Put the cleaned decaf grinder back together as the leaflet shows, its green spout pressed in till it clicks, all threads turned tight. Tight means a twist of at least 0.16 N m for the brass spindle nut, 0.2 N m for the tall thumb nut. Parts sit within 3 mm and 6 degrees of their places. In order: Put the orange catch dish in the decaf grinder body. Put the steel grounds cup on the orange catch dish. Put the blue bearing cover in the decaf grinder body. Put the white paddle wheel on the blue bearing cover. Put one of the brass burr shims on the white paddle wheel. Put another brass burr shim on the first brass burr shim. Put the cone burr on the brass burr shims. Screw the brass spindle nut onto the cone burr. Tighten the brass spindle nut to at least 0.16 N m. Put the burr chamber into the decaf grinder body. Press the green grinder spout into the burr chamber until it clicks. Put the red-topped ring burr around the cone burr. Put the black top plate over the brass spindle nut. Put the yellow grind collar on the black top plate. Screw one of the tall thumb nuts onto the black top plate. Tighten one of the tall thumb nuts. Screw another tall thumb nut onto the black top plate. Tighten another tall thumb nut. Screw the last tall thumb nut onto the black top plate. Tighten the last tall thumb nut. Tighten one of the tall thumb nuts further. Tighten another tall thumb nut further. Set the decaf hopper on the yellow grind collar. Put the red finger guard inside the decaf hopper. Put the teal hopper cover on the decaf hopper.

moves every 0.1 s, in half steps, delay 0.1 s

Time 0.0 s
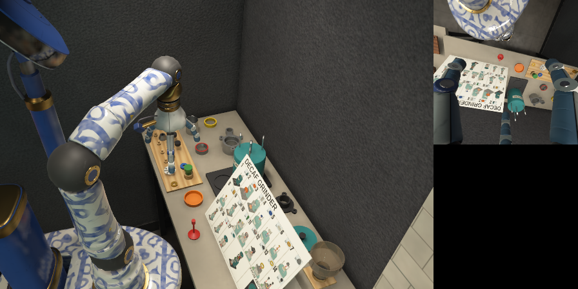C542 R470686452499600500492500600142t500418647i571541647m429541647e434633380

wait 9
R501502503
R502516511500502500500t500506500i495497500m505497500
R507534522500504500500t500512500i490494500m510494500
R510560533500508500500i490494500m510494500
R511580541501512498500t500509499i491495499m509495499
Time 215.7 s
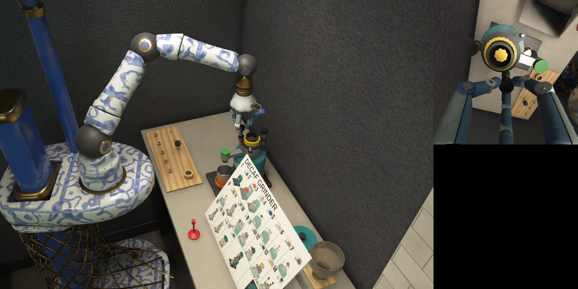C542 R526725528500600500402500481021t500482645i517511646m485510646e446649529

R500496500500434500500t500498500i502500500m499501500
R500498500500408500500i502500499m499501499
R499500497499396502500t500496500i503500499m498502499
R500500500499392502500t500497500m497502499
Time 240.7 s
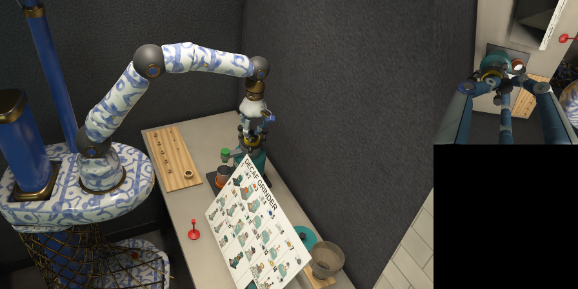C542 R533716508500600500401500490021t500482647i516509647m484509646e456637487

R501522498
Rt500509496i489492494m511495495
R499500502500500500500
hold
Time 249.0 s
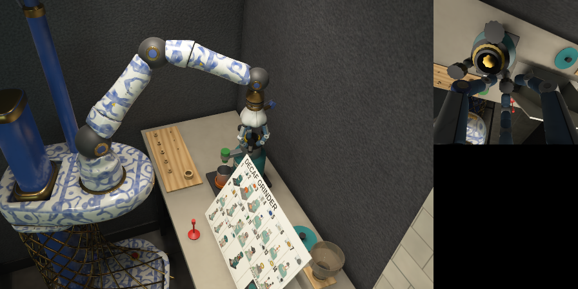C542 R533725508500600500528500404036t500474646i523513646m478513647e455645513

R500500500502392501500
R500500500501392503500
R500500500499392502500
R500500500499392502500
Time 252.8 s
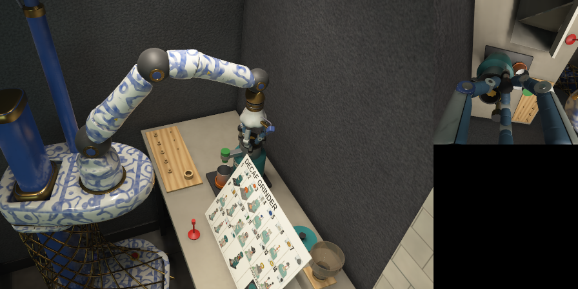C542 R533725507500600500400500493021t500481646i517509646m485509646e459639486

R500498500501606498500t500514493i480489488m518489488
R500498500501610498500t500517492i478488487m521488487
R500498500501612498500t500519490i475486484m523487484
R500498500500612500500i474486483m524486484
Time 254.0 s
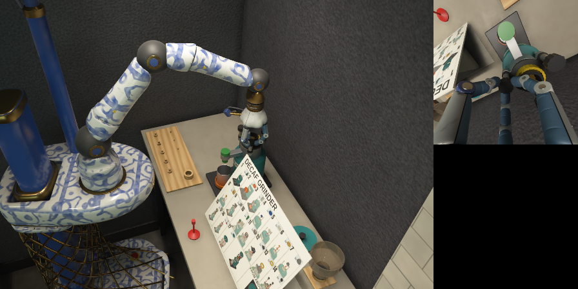C542 R534726507500600500570500571020t500481646i516509646m485508646e456640499

R499498502500612500500
R499498502499610497500
R500496500499610497500e496506528
R502496501501612498500
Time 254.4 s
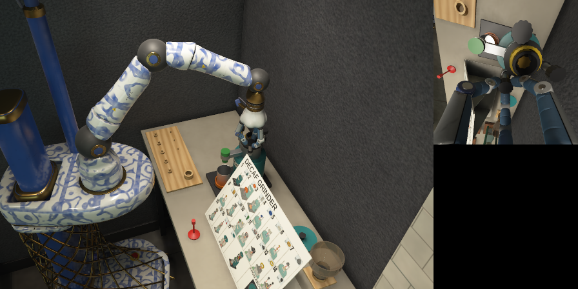C542 R533726507500600500600500498020t500482646i516509646m484508646e456641503

R502496501501612498500
R502496501499610497500i476485484m525487483
R502496501499610497500
R502496501499612497500
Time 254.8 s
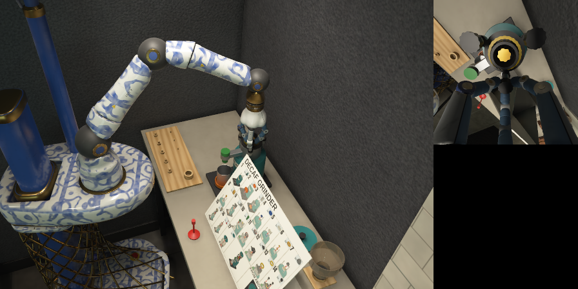C542 R534726507500600500567501426020t500481646i516509646m484508646e455643509

R502496501501612498500e497514529
R502496501499610497500
R502496501499610497500
R502496501499610497500
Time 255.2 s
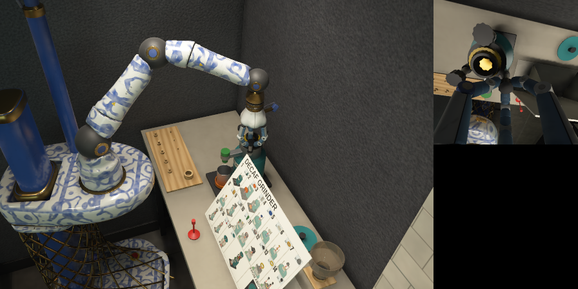C542 R533726507500600500493500400020t500482646i516510646m484509646e455646515

R502496501501612498500
R502496501501612498500
R502496501499610497500
R502496501498610499500e502526530
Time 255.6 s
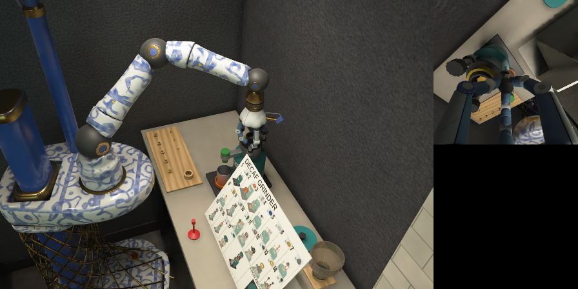C542 R534726507500600501423501437020t500482645i516510646m485509646e455649519

R502496501501612498500
R502496501501604498500
R500496500498566499500
hold
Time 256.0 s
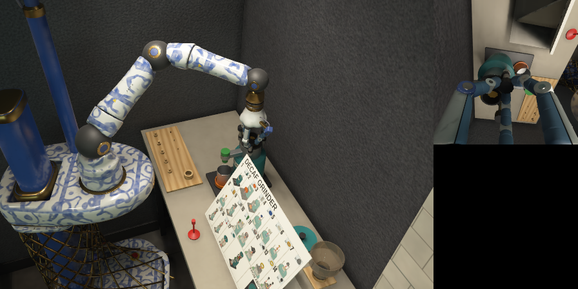C542 R534726507500600500400500507020t500482645i517509646m485509646e455654525

R500496500500504500500i474484482
hold
Rt500514493i480488488m519489489
R500496500500492500500t500505498i493496497m507496497
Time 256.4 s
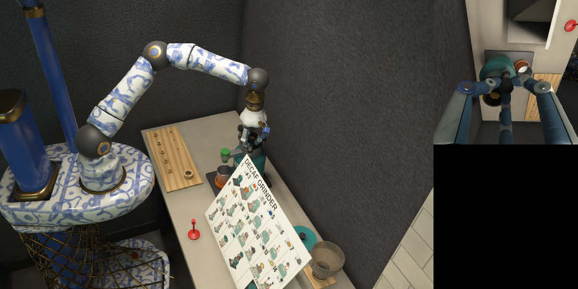C542 R534726507500600500401500512020t500482645i517509646m485509646e455655526

R500496500500486500500t500499500i501500500m499500500
R500496500500474500500t500499500i501500500m499501500
R501498498500460500500t500498500i501500500m499501500
R501498498499434502500t500498499i501500499m499501499
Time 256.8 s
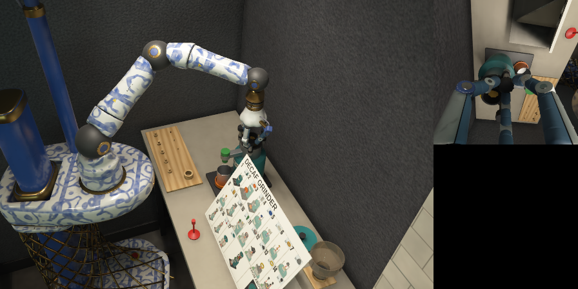C542 R534726508500600500400500499025t500480646i519511647m483510647e455654525

R499500497499408502500t500495500i504502499m496503499e499486483
R498500499501396503500m495503499
R498500499501392503500m494503500
R501500498499392502500t500498501i501501500m497501501
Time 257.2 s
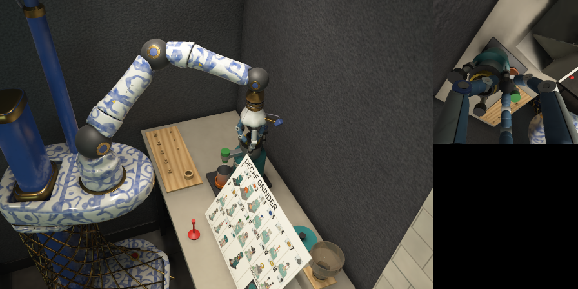C542 R534726507500600500422500437033t500476646i522513646m479513646e455651521

R500500500499392502500
R500498500502394501500
R498500499502394501500e500486478
R500500500499392502500
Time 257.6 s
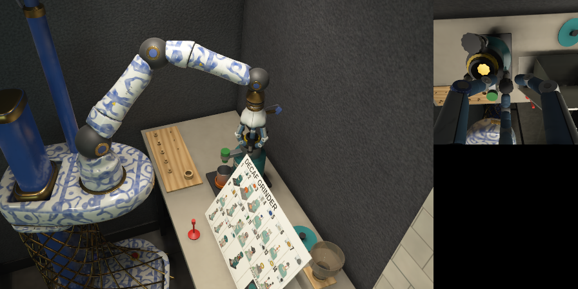C542 R534725507500600501489501401036t500474647i523513646m477513647e455647515

R500500500499392502500
R500498500501392503500
R499500497501392503500
R500500500500392500500
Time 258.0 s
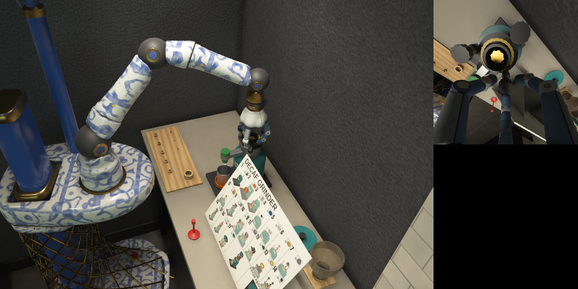C542 R534726507500600500555500417036t500474647i523513646m477513647e455644511

R500500500500392500500
R498498499499394502500
R500500500499394502500e504496483
R500500500501392503500
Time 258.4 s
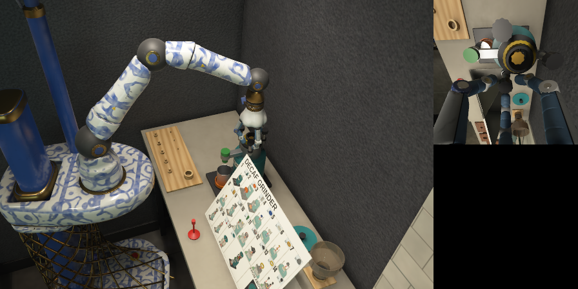C542 R534725507500600500599500490036t500474647i523513646m477513647e455642505

R500500500501392503500
R500498500499392502500
R500500500499392502500
R499500502499392502500
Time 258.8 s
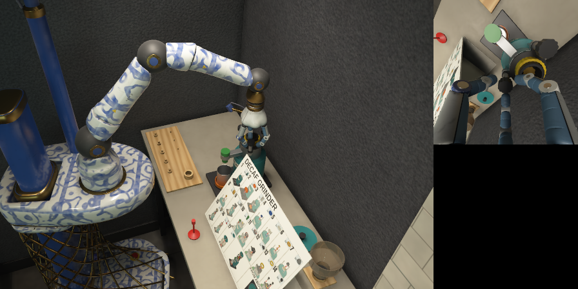C542 R534725507500600500577500564036t500474647i523513646m477513647e456641501

R500500500502394501500
R498500499502394501500e501496484
R499500497499392502500
R500500500499392502500
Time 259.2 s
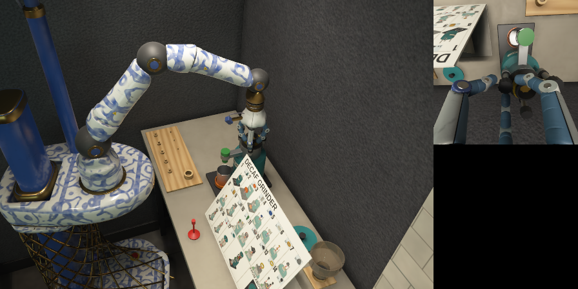C542 R533726507500600500510500600036t500474647i523513646m477513647e457640496

R500500500500392500500
R500500500500392500500
R500498500499392502500
R500500500499394502500
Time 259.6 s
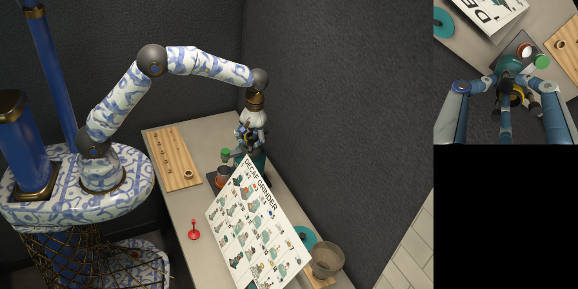C542 R533726507500600500436501577036t500474647i523513646m477513647e457640492

R498500499500394500500
R498500499502392501500
R500498500499398502500e504500486
R500500500500436500500
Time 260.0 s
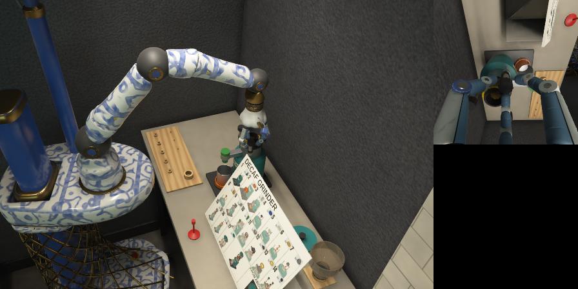C542 R533726507500600500400500509036t500474647i523513646m477513647e458640487

hold
R499500497500498500500
R501500498
hold
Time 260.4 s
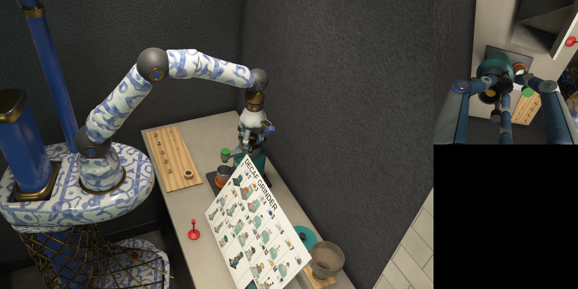C542 R533726507500600500400500490036t500474647i523513646m477513647e458639486

Rt500503500i498499500m503499500
Rt500505500i496498500m504497500
R501500503t500505500m504497500
Rt500505500i496498500m504497500
Rt500505500i496498500m505498500
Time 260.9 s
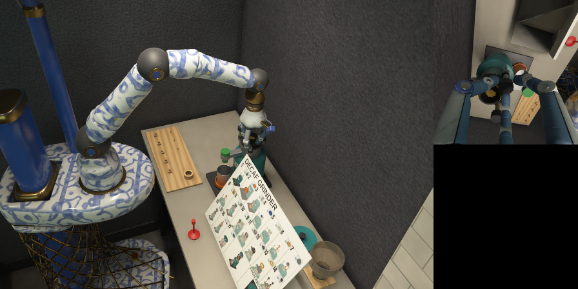C542 R533726507500600500400500491029t500478647i520512646m480511647e459639486

Rt500505500i501500500m505498500
Rt500500499i501500500m505498500
Rt500506497i493495497m507496497
Rt500516492i479488489m518489489
Rt500521489i474485484m523486483
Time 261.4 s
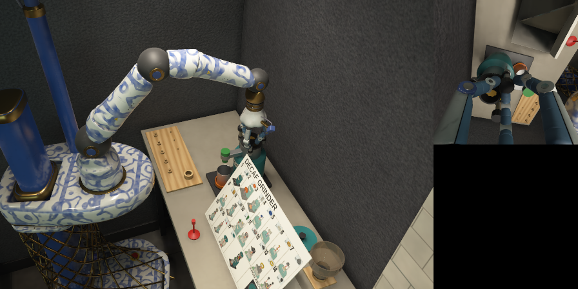C542 R533726508500600500400500491023t500481647i519511647m485509647e459640486

R499498497500506500500i475486485
R499498497500544500500m522487485
R499498497500586500500t500521489i475485484m524487484
R500498500501606498500t500523487i472483481m527485480
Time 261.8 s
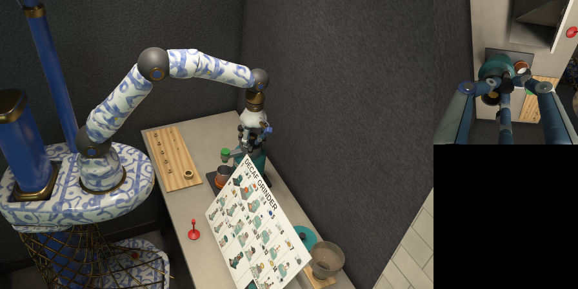C542 R534726508500600500401500511020t500483646i517511646m485508646e459640487

R498496499501610498500t500525485i470481478m530484477
R498496499500610500500t500526484i468481476m531483476
R497496501500610500500
R497496501501610498500
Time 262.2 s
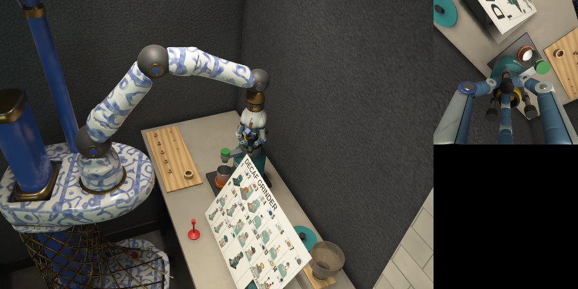C542 R534726507500600500439500579020t500483646i517510646m485508646e458640491

R497496501501610498500e493502529
R498496503500610500500
R498496503500610500500
R498496503499610497500
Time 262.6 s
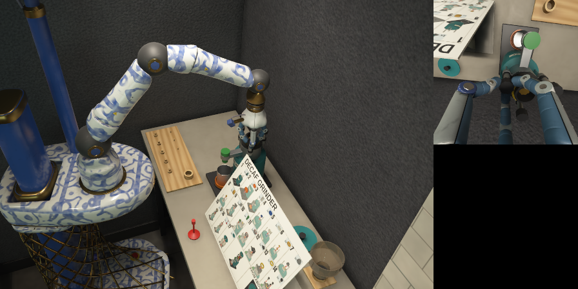C542 R534726507499600500515500599020t500483646i517510646m485508646e457640496

R498496503499610497500
R499496504501610498500
R499494504501610498500
R499494504501610498500
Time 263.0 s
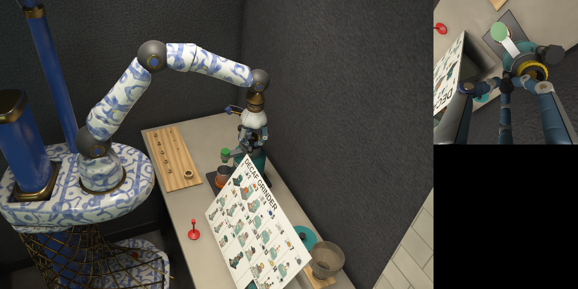C542 R534726507499600500582501558020t500483646i517510646m485508646e456641500

R501494506499610497500
R501494506499610497500
R501494506499610497500e496508528
R504494505502608497500
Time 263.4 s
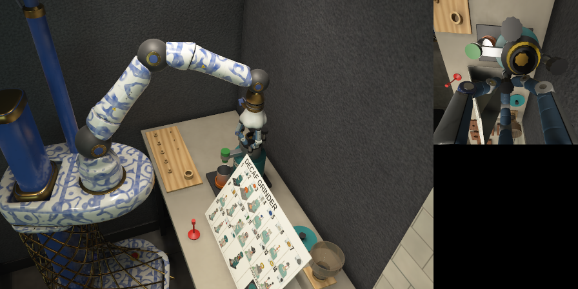C542 R533726507499600500598501481020t500483646i517510646m485508646e456642504

R504494505501608496500
R504494505499610497500i470481477
R505494503499610497500
R505494503499610497500e497512529
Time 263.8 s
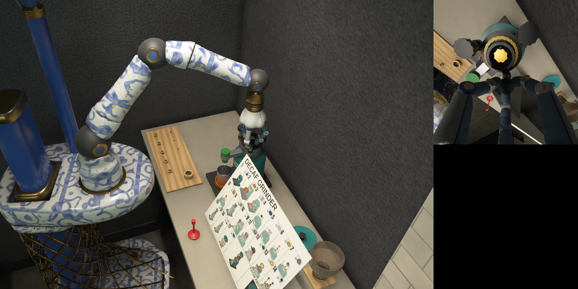C542 R533726507499600500555501416020t500483646i517510646m485508646e455644510

R503494502501610496500
R503494502499610497500
R504492501499610497500
R504492501499610497500e498520528
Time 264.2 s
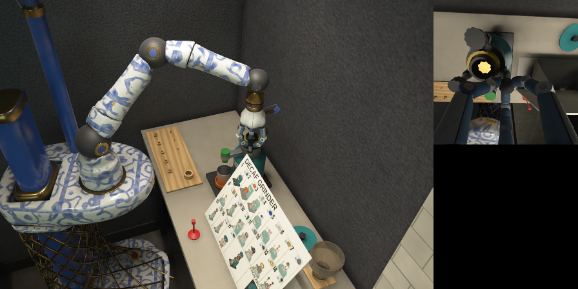C542 R533726507499600500488500401020t500483646i517511646m485509646e455646515

R503492499499604497500e498520528
R503492499499578497500
R503492499499550497500
R503492499499536497500
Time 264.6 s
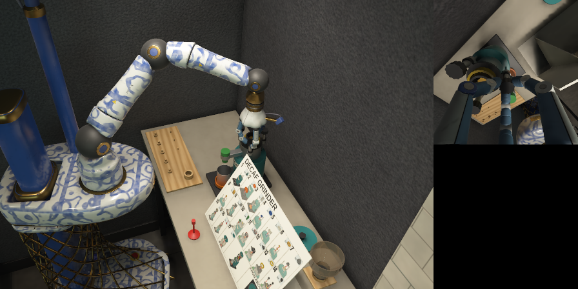C542 R534726508500600500423500436020t500483646i517511646m485509646e455650520

R503492499501534498500
R501492498500534500500
R501492498498532499500
R501492498498532499500
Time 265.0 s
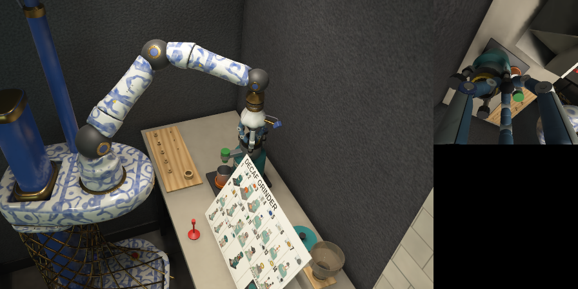C542 R534726508500600500410500457020t500483646i517510646m485509646e455651522

R501492498501532498500t500525485i469480476m531482475
R501492498501532498500
R501492498498532499500
R500492500498534499500
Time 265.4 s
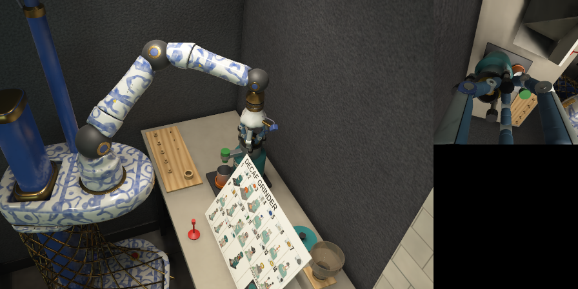C542 R534726508500600500403500477020t500483646i518510646m486509646e455652523

R500492500501534498500
R499492497501534498500
R499492497500534500500i466483476m529480476
R499492497500522500500
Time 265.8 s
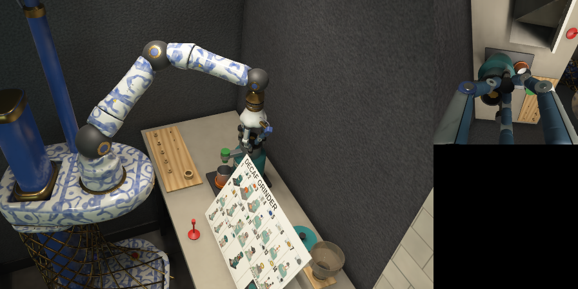C542 R534727508500600500400500505020t500483646i519508646m487510646e455654525

hold
hold
R498498499
hold
hold
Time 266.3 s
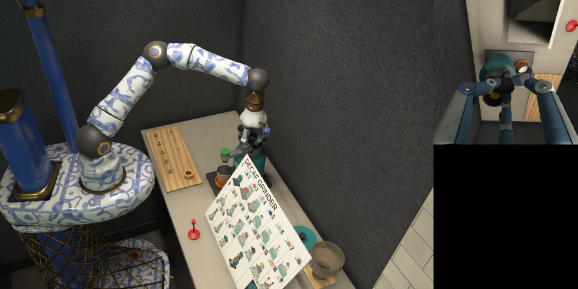C542 R534727508500600500401500511020t500483646i519509646m487509646e455654525

Rt501525485i466484475m528480476
Rt501522488i470486480m525482480
R498496499500496500500t500510496i486493494m511492494
R498492499500490500500t500499500i500499500m500501500
R499492497500478500500i501500500m500501500
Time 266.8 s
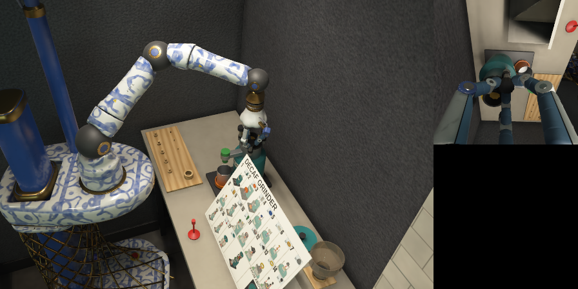C542 R534727508500600500400500510020t500483646i518509646m486509646e455654525

R501494498500466500500t500499499i502500499m500501499
R500496500500440500500t500499499i502500499m500501499
R498498499499414502500t500496500i504502500m497502499
R498500499501398503500t500494500i504503500m494503499
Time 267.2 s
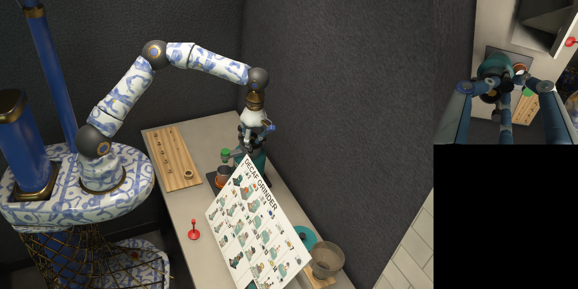C542 R534726508501600500401501483025t500480646i521510646m483510647e455652523

R500500500501392503500i502503501m494503500
R500500500499392502500t500497500i500501500e499484480
R500500500500392500500i499500500m498500501
R499500502502392501500
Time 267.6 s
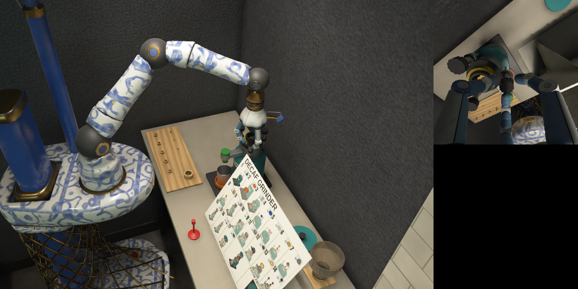C542 R534726507500600500441500420036t500475646i524513647m478513646e455648518

R498498499501392503500i499500500
R498498499499392502500
R500500500499392502500
R500500500499392502500e503492481
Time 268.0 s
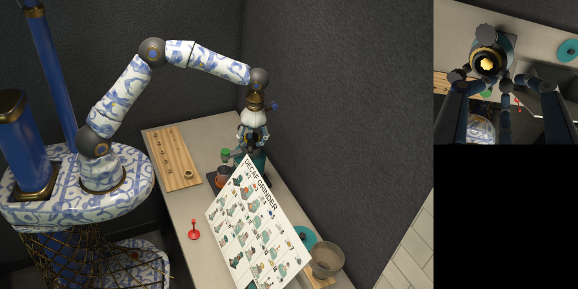C542 R533726507500600500516500401036t500474646i523513647m477513647e455645512

R500498500501392503500
R499500502501392503500
R500500500502396501500
R501500498500428500500
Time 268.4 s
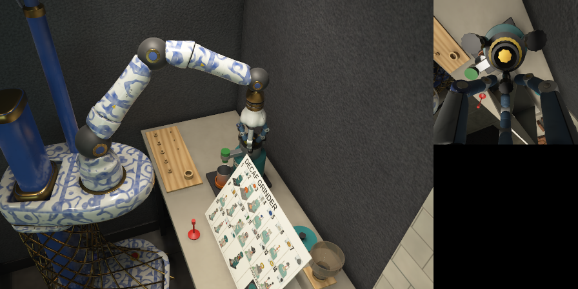C542 R533726508500600500581500442036t500474646i523513647m477513647e455643508

R498498499500470500500
hold
R500500500
Ri499499500m502499500
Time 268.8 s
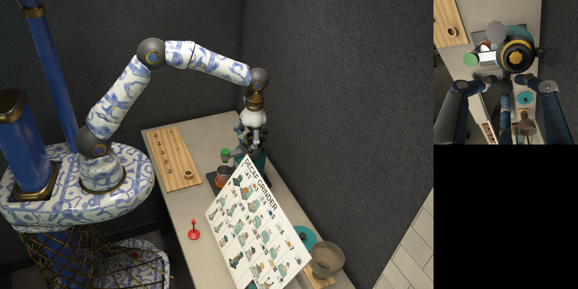C542 R533725508500600500596500471036t500474646i523513647m477513647e455642505

Rt500504501i496498500m505498500
hold
Rt500504500i496498500m505498500
R501500498t500506500i496497500m505497500
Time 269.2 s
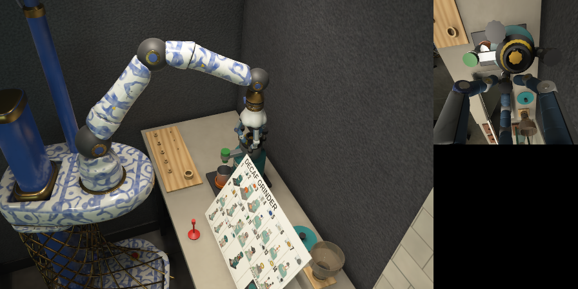C542 R533726507500600500595500470030t500477647i520512647m480511647e455642505

Rt500506500i496497500m502499500
Rt500503500i496497500m500500499
Rt500504498i496498498m505497498
Rt500514493i483491491m519489490
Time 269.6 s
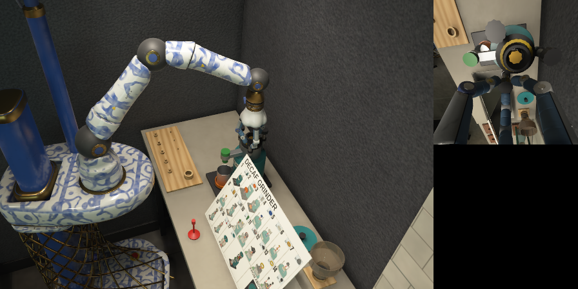C542 R534726507500600500595500470023t500480647i517509647m482510647e455642505

Rt500521488i476486483m527484483
R500498500500502500500i476487484m525485484
R500498500500520500500t500520490i477487485
R500498500500546500500
R502498501501562498500
R502498501501566498500
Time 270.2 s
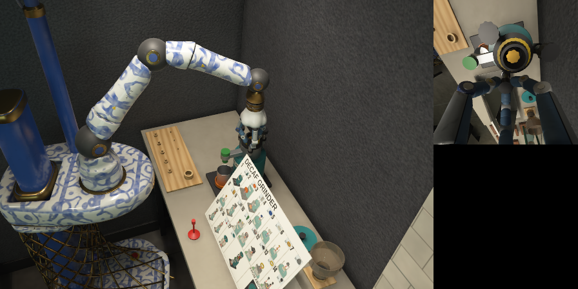C542 R534726507499600500590501456020t500482646i516509646m484510646e455642506

R500498500500564500500t500521489i476487484m526484483e498508521
R500498500500564500500t500522488i474486482m527483481
R500498500499564497500t500523487i472486481m528482480
R500496500499564497500t500525485i470484477m531481476
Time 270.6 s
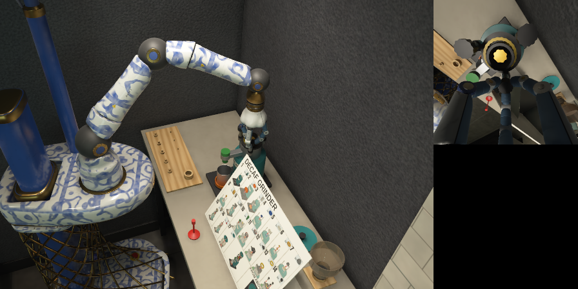C542 R534726507499600500559501420020t500482646i516509646m484510646e455644510

R502496501501558498500i470484478m531481477
R502496501500548500500t500524486i471485479m529481478
R500496500500542500500
R502496501501542498500t500526485i468483476m532479475
